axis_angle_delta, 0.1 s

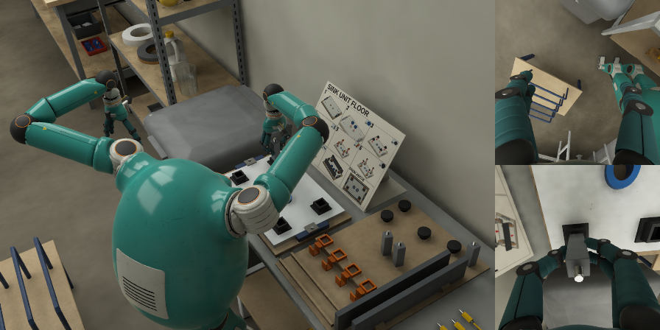R 527 7 962, -3 2 -100, -87 50 4, 20, tips 0 -19 145, 12 18 147, -12 18 146. L 221 454 1076, 0 0 -100, 0 -100 0, 126, tips 0 75 145, 12 -74 147, -12 -74 147. Base. Camera -747 -826 2158, 61 47 -64, 54 -84 -9

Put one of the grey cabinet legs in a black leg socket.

right position: 0.0 0.0 -0.2; gripper: 0.5; thumb: 0.0 2.2 -1.0; index: 0.0 -1.8 -0.8; middle: 0.0 -1.9 -0.8
left position: 0.0 0.0 0.0
base: 0.0 0.0 0.0
